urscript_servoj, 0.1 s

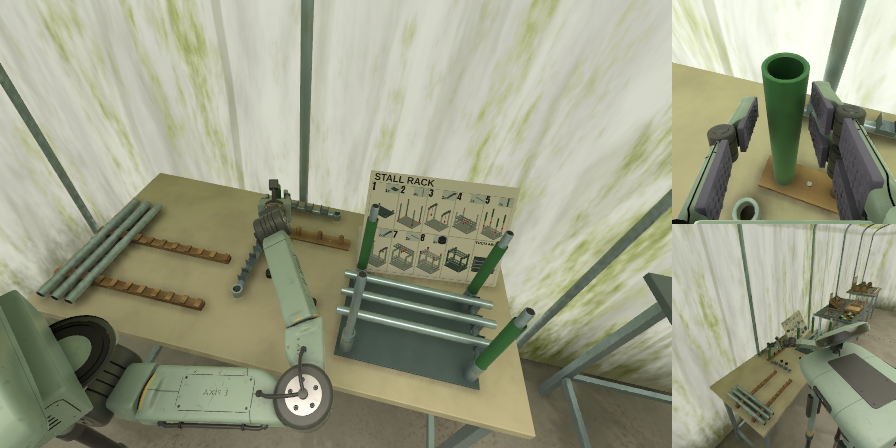R joints 57 93 -80 120 -107 35 27, 786 188 143, 60 68 -41, 75 -66 0, 43. Torso joints 569. Base. Camera 313 -408 781, 57 44 -70, 67 -74 9
servoj([1.0000, 1.6228, -1.3884, 2.0984, -1.8610, 0.6123, 0.4699])
rq_move(164)
set_torso([0.569])
set_base([0.000, 0.000, 0.0000])

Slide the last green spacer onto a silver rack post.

rq_move(249)
